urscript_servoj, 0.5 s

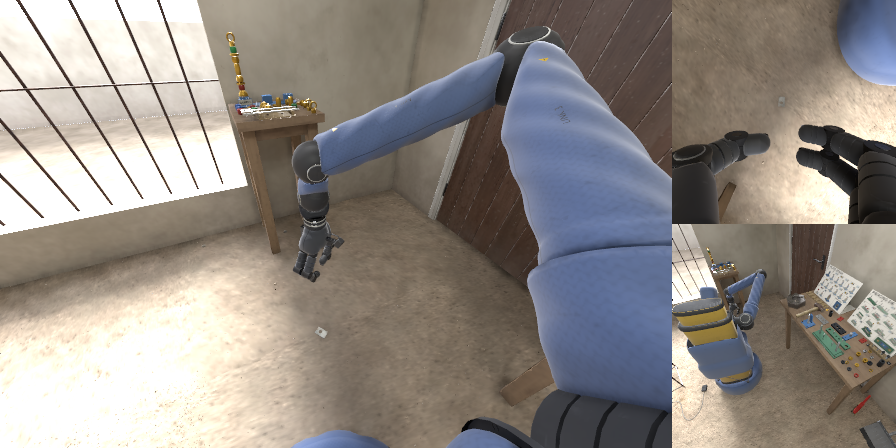R joints 114 29 -117 124 -65 10 47, 609 -80 431, -2 2 -100, -70 71 2, 31, tips 0 -27 159, 15 26 160, -15 26 160. Torso joints 155. Base. Head -14 38. Camera 138 -24 983, 76 -19 -62, -24 -97 0
servoj([1.9936, 0.5020, -2.0420, 2.1568, -1.1425, 0.1814, 0.8251])
rq_move(204)
set_thumb([0.000, -0.027, 0.159])
set_index([0.015, 0.026, 0.160])
set_middle([-0.015, 0.026, 0.160])
set_torso([0.155])
set_base([0.000, 0.000, 0.0000])
set_head([-0.2433, 0.6635])

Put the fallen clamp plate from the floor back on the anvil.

servoj([1.8049, 0.4679, -2.1319, 2.0924, -1.0580, -0.0278, 0.7765])
rq_move(203)
set_thumb([0.000, -0.028, 0.159])
set_base([0.000, 0.000, 0.0001])
